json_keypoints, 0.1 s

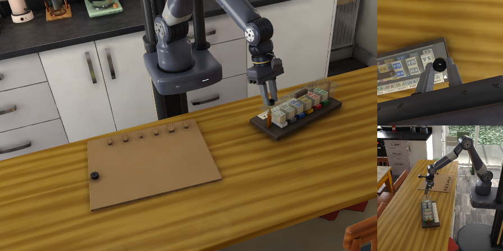R 564 178 133, 25 8 -96, 31 -95 0, 24. Base. Camera 1523 -341 823, -79 20 -58, 30 95 -9
{"arm": {"points": [534.0, 168.9, 248.4, 557.3, 199.2, 132.6, 571.0, 157.0, 132.7]}, "base": [0.0, 0.0, 0.000]}

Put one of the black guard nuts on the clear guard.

{"arm": {"points": [534.1, 168.5, 247.6, 561.2, 187.4, 131.8, 567.4, 168.1, 131.9]}}
